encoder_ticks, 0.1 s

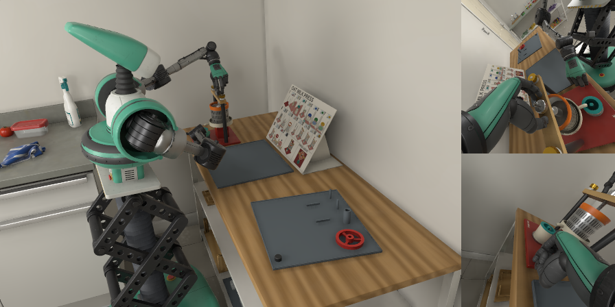R joints 58 -11 -90 70 25 -32 40, 376 339 23, 8 35 -93, 47 81 35, 0, tips 21 44 80, 18 47 123, 6 44 74, -10 40 66, -23 39 60. L joints 91 49 -60 40 107 -111 -95, 534 411 255, 1 -1 -100, 9 100 -1, 45, tips 15 -16 124, 24 -76 125, 6 -76 125, -10 -40 62, -21 -40 56. Torso joints 265. Base. Camera -142 -1303 816, 34 83 -44, 90 -42 -8
2712,1928,1027,2850,2336,1689,2502,0,21,44,80,18,47,123,6,44,74,-10,40,66,-23,39,60,3080,2604,1361,2505,3262,784,962,45,15,-16,124,24,-76,125,6,-76,125,-10,-40,62,-21,-40,56,265,0,0,2048

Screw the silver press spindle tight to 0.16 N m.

2707,1914,1018,2812,2341,1702,2495,0,21,44,80,11,61,127,6,43,74,-10,40,67,-22,39,60,3066,2621,1371,2525,3268,815,1011,44,15,-17,125,24,-76,125,6,-76,125,-10,-39,65,-21,-39,59,265,0,0,2048
